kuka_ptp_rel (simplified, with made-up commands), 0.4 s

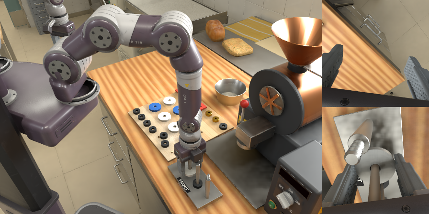R joints 73 55 28 96 4 2 49, 158 -509 63, 0 1 -100, 81 -58 -1, 57. L joints -18 9 18 124 0 29 18, 335 99 316, 0 0 -100, 0 100 0, 94. Torso joints 939. Base. Camera -425 -744 847, 68 38 -63, 44 -89 -7

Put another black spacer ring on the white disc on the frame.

R: PTP_REL {A1 0.06, A2 0.69, A3 -0.27, A4 -0.22, A5 -0.65, A6 -0.06, A7 0.60}
R: GRIP(68.0)
L: PTP_REL {A1 -0.09, A2 0.01, A3 -0.02, A4 -0.03, A5 -0.04, A6 0.04, A7 0.13}
